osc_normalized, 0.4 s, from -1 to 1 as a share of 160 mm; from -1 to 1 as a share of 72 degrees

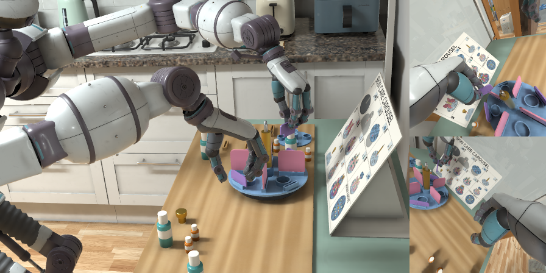R 803 -293 214, -1 0 -100, 95 30 -1, 38, tips 21 29 153, 34 87 155, 9 87 155. L 916 32 194, 3 -3 -100, -78 62 -4, 0, tips 21 -47 153, 33 -66 155, 8 -67 154. Base. Camera 963 -1377 821, -18 89 -42, 98 16 -8

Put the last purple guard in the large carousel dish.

[0.000, 0.000, 0.000, 0.000, 0.000, 0.000, 0.37, 0.000, 0.000, 0.000, 0.000, 0.000, 0.000, 0.000, 0.000, 0.000, 0.007, -0.457, -0.276, 0.002, 0.000, -0.074, 1.00, 0.000, 0.000, 0.000, 0.000, 0.000, 0.000, 0.000, 0.000, 0.000, 0.000, 0.000, 0.000]
